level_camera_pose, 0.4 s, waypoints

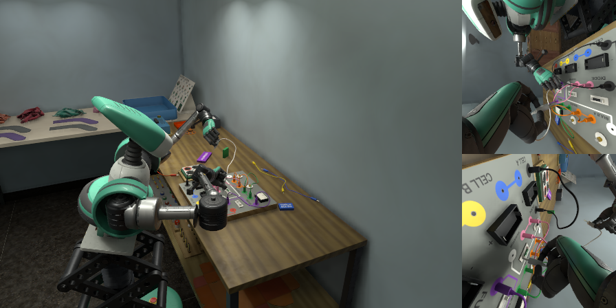R -19 779 1369, 74 64 19, -25 0 97, 0, tips 18 35 106, 19 56 108, 7 45 63, -10 42 56, -22 42 51. L -61 638 1531, 65 71 -27, 30 8 95, 0, tips 20 -35 106, 19 -56 108, 6 -45 63, -11 -43 55, -22 -42 50. Base. Camera 1667, 0 41 91, 100 0 0
R495695592574564519475500597000t500500500i500500500m500500500r500500500l500500500 L485660633565571473530508595000t500500500i500500500m500500500r500500500l500500500 B500500500

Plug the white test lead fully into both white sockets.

R495699592t502517490i504482488l501499501 L484666636568565468543500591000t500493497i502508495m500501500r500501500
